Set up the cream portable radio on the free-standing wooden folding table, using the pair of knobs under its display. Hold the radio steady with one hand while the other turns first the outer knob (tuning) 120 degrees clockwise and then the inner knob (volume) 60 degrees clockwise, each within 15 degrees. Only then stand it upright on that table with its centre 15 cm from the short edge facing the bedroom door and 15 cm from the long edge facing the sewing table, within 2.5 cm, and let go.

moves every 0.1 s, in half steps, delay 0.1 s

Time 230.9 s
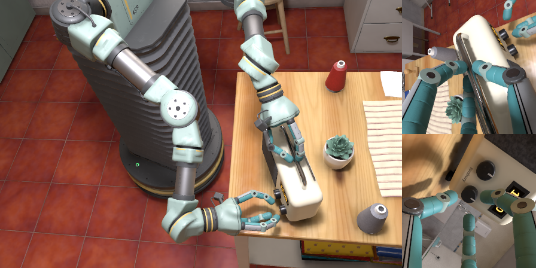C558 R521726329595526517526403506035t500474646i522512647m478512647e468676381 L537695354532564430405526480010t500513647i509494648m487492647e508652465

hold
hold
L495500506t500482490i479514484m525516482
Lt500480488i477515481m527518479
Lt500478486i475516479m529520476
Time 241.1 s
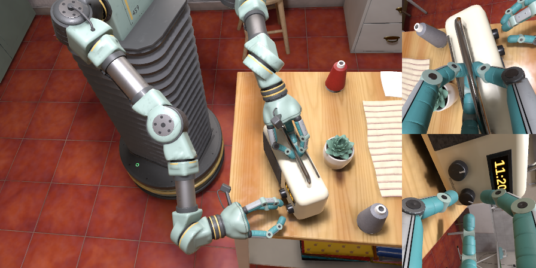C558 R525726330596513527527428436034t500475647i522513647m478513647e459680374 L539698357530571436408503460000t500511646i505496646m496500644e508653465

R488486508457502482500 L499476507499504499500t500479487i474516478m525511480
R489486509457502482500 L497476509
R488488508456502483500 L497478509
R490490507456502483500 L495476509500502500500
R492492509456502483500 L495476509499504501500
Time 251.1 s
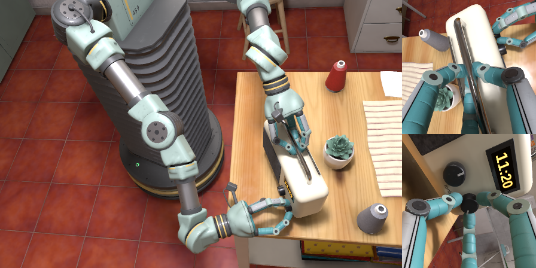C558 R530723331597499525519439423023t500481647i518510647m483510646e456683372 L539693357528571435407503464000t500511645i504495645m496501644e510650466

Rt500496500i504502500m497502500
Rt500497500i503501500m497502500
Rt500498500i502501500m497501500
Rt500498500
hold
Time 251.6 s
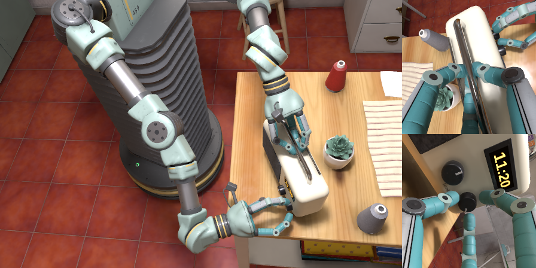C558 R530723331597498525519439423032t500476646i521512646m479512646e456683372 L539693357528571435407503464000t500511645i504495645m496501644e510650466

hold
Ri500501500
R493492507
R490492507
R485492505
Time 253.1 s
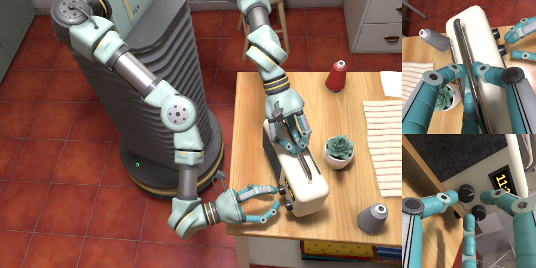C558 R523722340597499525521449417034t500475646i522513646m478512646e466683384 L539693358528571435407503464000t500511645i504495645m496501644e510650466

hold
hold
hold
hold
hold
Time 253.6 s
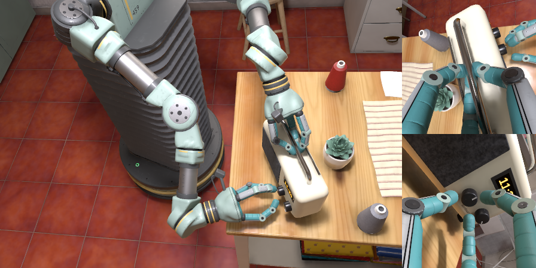C558 R523723341597499525521450416034t500475646i522513646m478512646e467683385 L539693357528571435407503464000t500511645i504495645m496501644e510650466

R499494504
hold
hold
hold
R502494507
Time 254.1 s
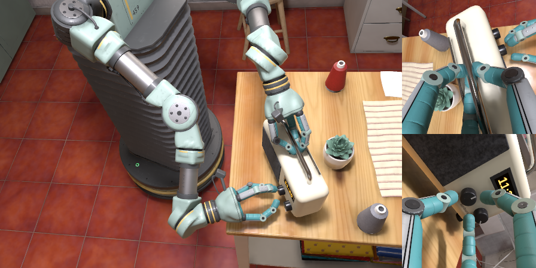C558 R523723340597499525521450416034t500475646i522513646m478512646e467683384 L539693357528571435407503464000t500511645i504495645m496501644e510650466

R506494508501500501500
R513494509503500503500
R516494512
R516494512503500503500
R512494511t500504500i497498500m503498500
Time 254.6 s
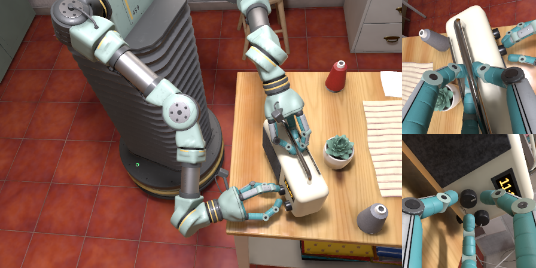C558 R526723341597499525522452415034t500475646i522513646m478512646e468681385 L539693357528571435407503464000t500511645i504495645m496501644e510650466

R506494508i496498500
R502494507t500504500m504498500
Rt500504500i496498500m504498500
Rt500504500i496498500m504498500
Rt500501500i499499500m501500500
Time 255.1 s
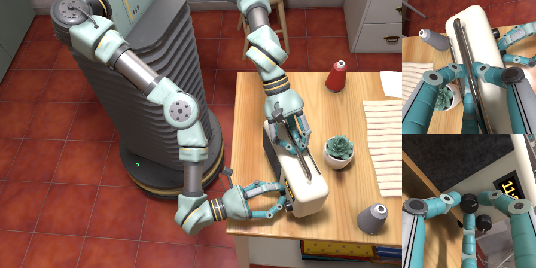C558 R527723342597500525522453415025t500479646i518511646m482510646e468681385 L539693357528571435407503464000t500511645i504495645m496501644e510650466

R496494504503500500500t500505498i493496497m507496497
R496494504517500505500t500510495i487492493m513492493
R496494504537500510500t500513493i483490490m517490490
R497494506564500516500
R497494506589500522500m515491492
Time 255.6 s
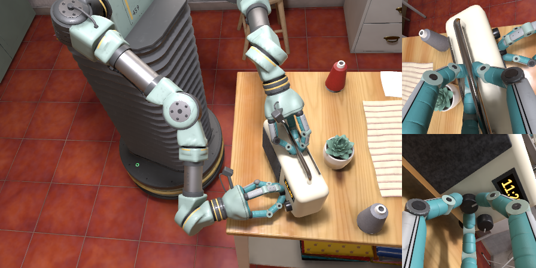C558 R528723342597500525524465409020t500482646i516509646m485509645e468680384 L539693357528571435407503464000t500511645i504495645m496501644e510650466

R496494507601498526500t500512495m514491492e492494488
R495494506604498529500e493498490
R495494506591500525500
R496494504573500519500t500509496i488493494m511493494
R496494504544500511500t500503498i496498498m504498498e493504493
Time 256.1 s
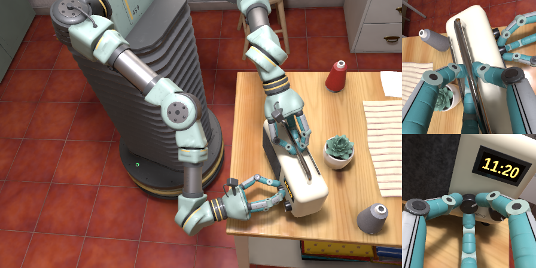C558 R528723342597500526524535409020t500482646i516509646m485509645e468678382 L539693357528571435407503464000t500511645i504495645m496501644e510650466

Rt500499500i501500500m499500500
R495494506t500498500i502501500m498501500
Rt500497500i503502500m497502500
Rt500497500
hold
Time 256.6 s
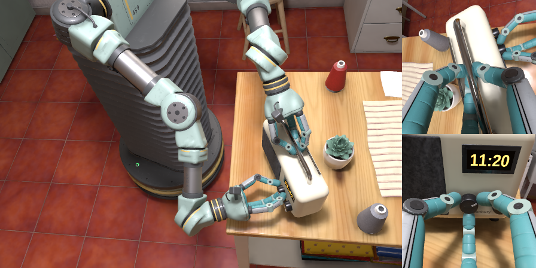C558 R527723342597500526523548415025t500479646i518510646m482510646e468678383 L539693357528571435407503464000t500511645i504495645m496501644e510650466

Rt500498500i502501500m498501500
hold
Rt500498501i502501501m498501501
R495494506
hold
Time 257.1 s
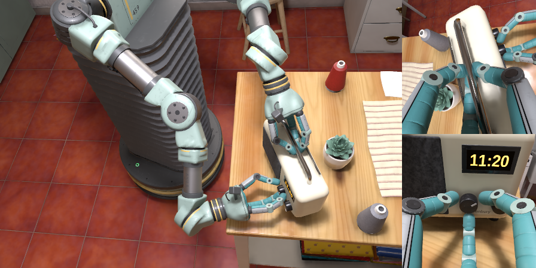C558 R527723342597500526523548415031t500476646i520512646m480512646e468678383 L539693357528571435407503464000t500511645i504495645m496501644e510650466

R493494504
R489494503
R485494502
R475494501
R469494498
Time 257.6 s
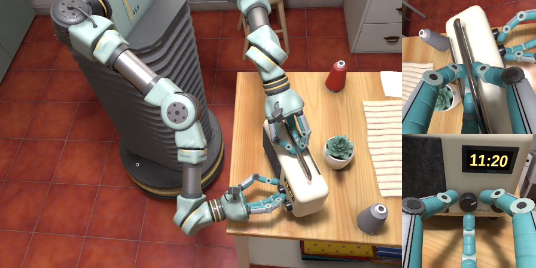C558 R526723341597500526523548415033t500475647i521513647m479512647e468678382 L539693357528571435407503464000t500511645i504495645m496501644e510650466

R467494497
R472494498
hold
hold
R495494506
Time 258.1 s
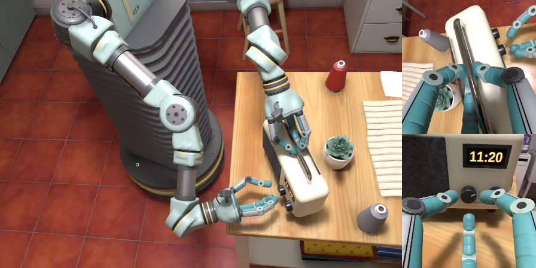C558 R521723340597500526523548415033t500475647i521513647m479512647e467680382 L539693357528571435407503464000t500511645i504495645m496501644e510650466

hold
hold
R489492503500502500500 L494488519500502500500
R482490499500506503500t500497500i503502500m496502500 L490488531
R471486493499510504500t500488500i511506500m489506500 L485488549
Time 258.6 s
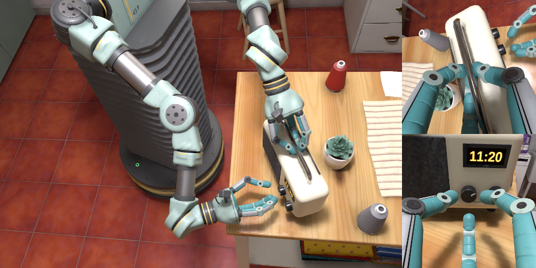C558 R521723340597500526522548415033t500475647i521513647m479512647e467680382 L539693358527571435407503464000t500511645i504495645m496501644e510650467

R466482487499512507500t500480500i518510500m482510500 L482488563499504499500
R461478480499514507500 L480488580500508500500e561506576
R461476477499516507500 L479488596499514501500
R464476474499516507500 L480488613499520501500
R469474474499516507500 L485488625499524501500
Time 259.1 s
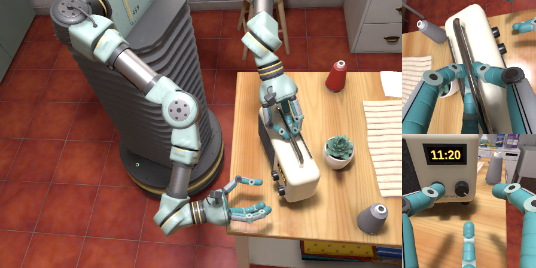C558 R515720335598505517513548413072t500456647i538522647m462522647e469677383 L536692370525571434405503468000t500511645i504495645m496501644e522650480

R475470471499516507500 L492490635500528500500
R479470470499516507500 L498492637501532501500
R483472471497516509500 L504494637501532501500
R485474475499516507500 L510494633499530501500
R489478482499514507500 L516496624499524501500
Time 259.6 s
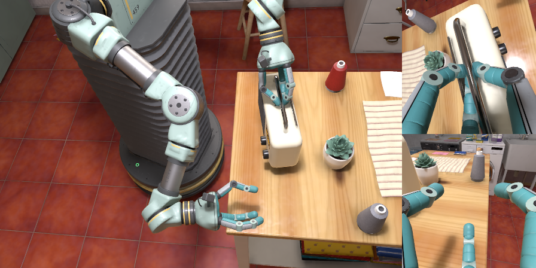C558 R510716327599511504498548412074t500455647i539523647m461522647e471670381 L535692399510571430401503489000t500511645i504495645m496501644e537651514

R491482489500510506500 L518498613499518501500
R494488495 L518502596
L518504580500506500500
L514506562
L512506546500502500500
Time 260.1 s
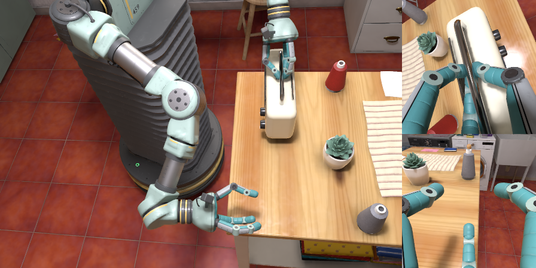C558 R509713325599514498492548412074t500455647i539523647m461522647e471667381 L539694420503570429400503499000t500511645i504495645m496501644e539653534

L505508530
L502508515
L499508507
L499506504
L497504503
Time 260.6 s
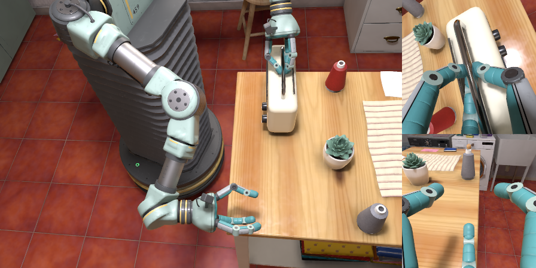C558 R509713324599514498492548412074t500455647i539523647m461522647e471667381 L540697424502571429400503500000t500511645i504495645m496501644e538654537

L497502503
hold
hold
Lt500485491i483512485m517506487
L497494506t500496498i497504497m504499498
Lt500506501i508497501m492493502
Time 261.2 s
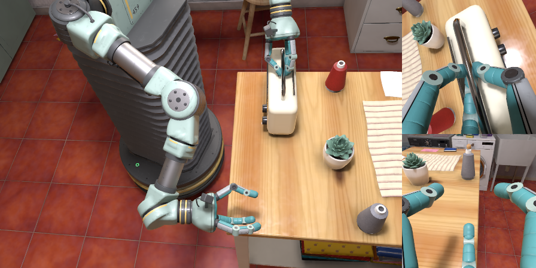C558 R509713324599514498492548412074t500455647i539523647m461522647e471667381 L540698424502570429400503500000t500511646i504495646m495500644e538655537

Lt500515501i515494501m485489502
Lt500520501i517493501m484488502
L496496504t500515500i516494500m487491501
Lt500504500
L500496503t500497500i503499500m495497501
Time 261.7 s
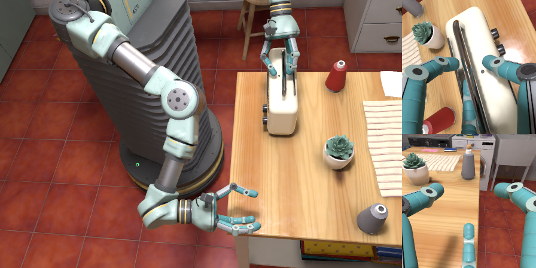C558 R509713325599514498492548412074t500455647i539523647m461522647e471667381 L540697425502570429400503500035t500530647i521487646m481489646e538655537

L501494501m495497501
L501492501
L500488503m495498502
L499486504t500504500i503498500m492496501
L500480506t500513500i511494500m486492501
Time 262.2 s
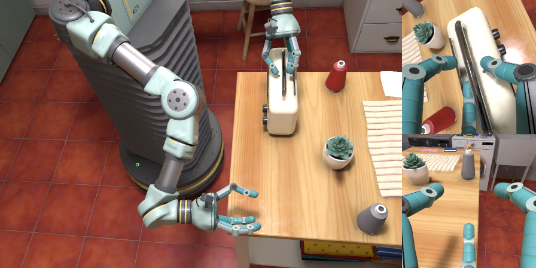C558 R509713324599514498492548412074t500455647i539523647m461522647e471667381 L541696425502570429400503500038t500527647i523487647m475486647e538654537

L500474508t500516500i514492500m487492500
L500466511t500513500
L501462514m496498499
L501458517
L499456518
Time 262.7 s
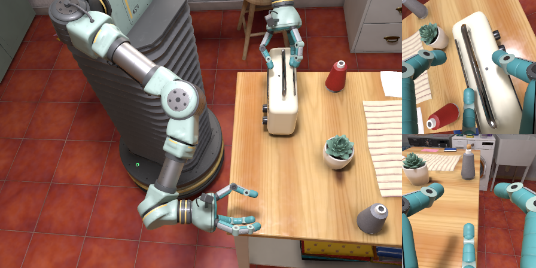C558 R509713325599514498492548412074t500455647i539523647m461522647e471667381 L541691426502570429400503500069t500543647i537479647m463479647e539651538

L494448527
L491436536
L486430544
L482432549
L479442549
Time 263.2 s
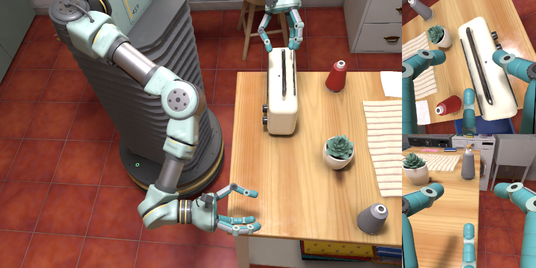C558 R509713325599514498492548412074t500455647i539523647m461522647e471667381 L540679433502570429400503500069t500543647i537479647m463479646e538644544

L480452545
L484462535
L487472526
L491482516
hold
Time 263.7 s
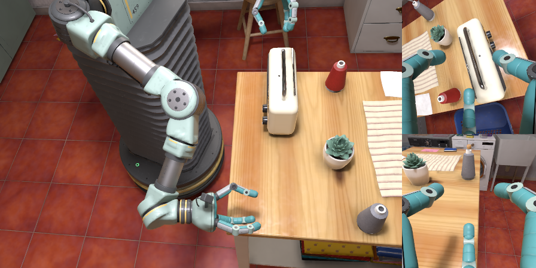C558 R509713325599514498492548412074t500455647i539523647m461522647e471667381 L537671440502570429400503500069t500543647i537479647m463479646e537639552

hold
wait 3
L499498499
L500500497
hold
hold
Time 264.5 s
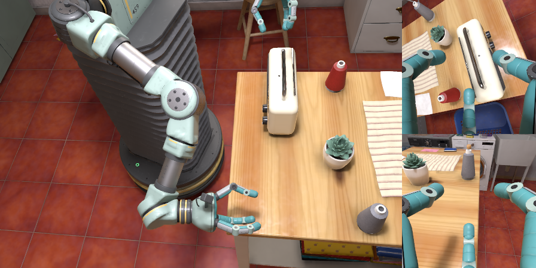C558 R509713325599514498492548412074t500455647i539523647m461522647e471667381 L537670440502570429400503500069t500543647i537479647m463479646e537638552

hold
hold
hold
hold
hold
